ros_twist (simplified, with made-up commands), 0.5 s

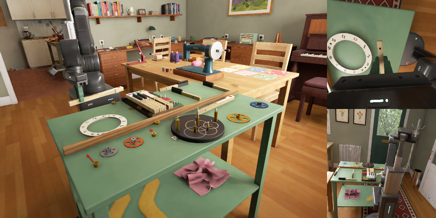R 393 -164 99, 0 -1 -100, -98 -19 0, 12. Base. Camera 1339 -357 410, -75 52 -39, 59 81 -4

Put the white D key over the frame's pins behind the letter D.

twist: {linear: {x: 0.121, y: 0.261, z: 0.002}, angular: {x: 0.01, y: 0.00, z: 0.93}}
gripper: {position: 0.000}
cmd_vel: {linear: {x: 0.000, y: 0.000}, angular: {z: 0.000}}
